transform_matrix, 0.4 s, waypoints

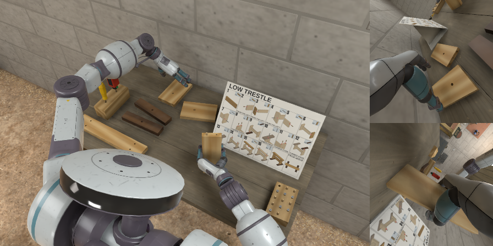R 635 44 127, 95 30 -1, -30 95 -2, 25, tips 21 28 150, 30 80 151, 6 66 152. L 922 416 115, 36 -2 -93, 2 100 -2, 119, tips 22 12 152, 30 -129 154, 6 -129 155. Base. Camera -73 -300 1222, 53 36 -77, 51 -86 -4
right matrix: -0.006 -0.302 0.953 0.635 -0.023 0.953 0.302 0.044 -1.000 -0.020 -0.012 0.127; gripper: 0.025; thumb: 0.021 0.028 0.150; index: 0.030 0.080 0.151; middle: 0.006 0.066 0.152
left matrix: -0.932 0.022 0.362 0.922 0.014 1.000 -0.025 0.416 -0.362 -0.018 -0.932 0.115; gripper: 0.119; thumb: 0.022 0.012 0.152; index: 0.030 -0.129 0.154; middle: 0.006 -0.129 0.155
base: 0.000 0.000 0.000

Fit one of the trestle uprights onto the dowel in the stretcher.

right matrix: -0.003 -0.303 0.953 0.635 -0.023 0.953 0.302 0.044 -1.000 -0.021 -0.010 0.126; gripper: 0.009; thumb: 0.026 0.071 0.136; index: 0.030 0.065 0.148; middle: 0.006 0.057 0.148
left matrix: -0.924 0.049 0.378 0.933 0.045 0.999 -0.018 0.428 -0.379 0.001 -0.925 0.079
